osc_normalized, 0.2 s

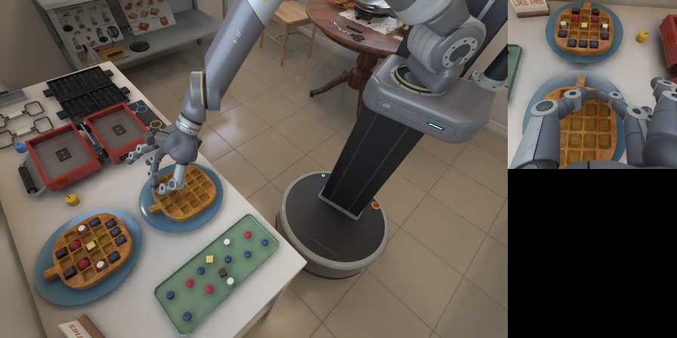R 660 -412 69, 63 -12 -76, -19 -98 0, 13, tips 0 -19 176, 30 106 170, 0 17 177, -30 105 171. Camera 823 -2 635, -51 -34 -79, -60 80 5

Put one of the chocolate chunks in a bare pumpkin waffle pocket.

[0.003, 0.002, -0.021, 0.001, 0.000, -0.056, 1.00, 0.000, 0.000, 0.000, 0.000, 0.000, 0.000, 0.000, 0.000, 0.000, 0.000, 0.000, 0.000]
